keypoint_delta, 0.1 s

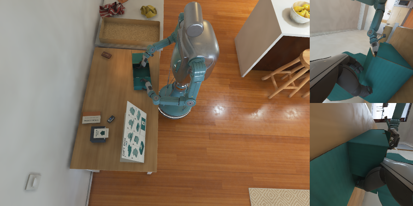R -82 1521 1066, -75 65 -4, 5 0 -100, 0, tips 14 39 124, 22 50 125, 5 53 125. L -21 1455 825, -62 63 47, 11 66 -74, 54, tips 15 -12 125, 21 -82 125, 4 -82 126. Base. Camera 1544, 6 91 41, 100 -6 0

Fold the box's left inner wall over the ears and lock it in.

R501510500499497501499497501t505528487i496481491m500491495 L503508536492501451491532461t500499500i501500500m500501500
